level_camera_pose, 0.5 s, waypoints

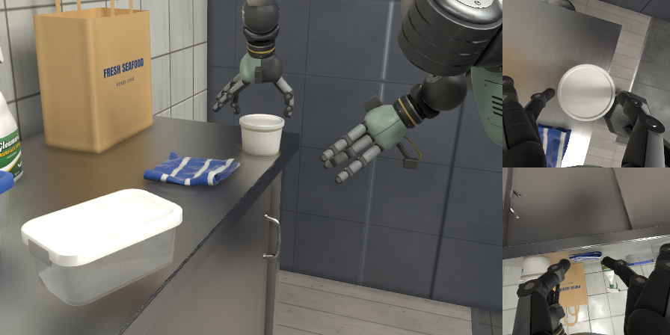R 170 351 1019, -76 63 15, -26 -9 -96, 50, tips 0 -34 145, 23 103 129, 0 33 147, -23 103 129. L 34 321 1256, 5 94 34, 99 0 -14, 98, tips 0 59 145, 23 -102 130, 0 -56 147, -23 -102 129. Camera 423, 1 35 94, 100 -3 0
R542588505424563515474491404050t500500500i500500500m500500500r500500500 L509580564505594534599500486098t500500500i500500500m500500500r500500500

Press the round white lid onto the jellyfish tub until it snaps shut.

Rr500499500 L509581564505594534599500486083t500496501i500501501m500514500r500501501
